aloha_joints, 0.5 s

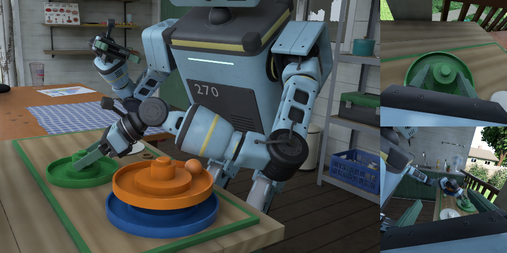R joints 14 43 53 143 -46 71 -54, 293 -265 264, 33 94 -7, 89 -28 37, 110. L joints 83 20 -58 98 -141 55 19, 615 -34 50, 57 -59 -57, -72 -69 0, 64. Torso joints 359. Camera 1124 703 381, -75 -61 -27, -64 77 4
[1.443, 0.343, -1.014, 1.711, -2.460, 0.967, 0.326, 0.58, 0.242, 0.744, 0.923, 2.504, -0.795, 1.236, -0.946, 1.00, 0.359]

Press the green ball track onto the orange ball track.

[1.448, 0.342, -1.014, 1.708, -2.452, 0.975, 0.326, 0.33, 0.242, 0.744, 0.923, 2.504, -0.795, 1.236, -0.946, 1.00, 0.359]
